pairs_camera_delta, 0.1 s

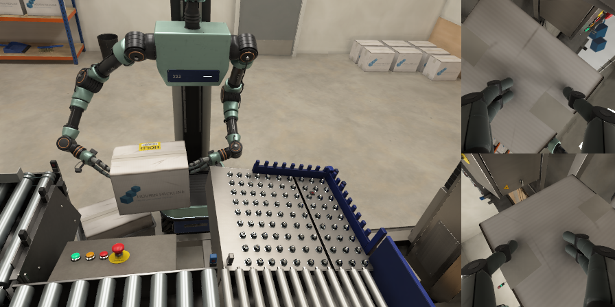R -560 84 1466, 84 54 0, -21 33 92, 74, tips 0 -41 145, 12 47 146, -12 52 146. L -188 67 1531, -91 36 -21, 11 -29 -95, 79, tips 0 49 145, 12 -47 147, -12 -48 146. Camera 1613, 7 -78 -62

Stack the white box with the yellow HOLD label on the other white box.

R: position x=+10 y=+10 z=+9 rotation rx=-0.3 ry=+0.1 rz=-1.1 grip=+4 thumb thumb_x=+0 thumb_y=-6 thumb_z=+0 index index_x=+0 index_y=+0 index_z=+0 middle middle_x=+0 middle_y=-5 middle_z=+0 | L: position x=-11 y=+12 z=+4 rotation rx=+0.1 ry=-1.7 rz=+0.5 grip=-15 thumb thumb_x=+0 thumb_y=+2 thumb_z=+0 index index_x=+0 index_y=+0 index_z=+0 middle middle_x=+0 middle_y=+17 middle_z=+1
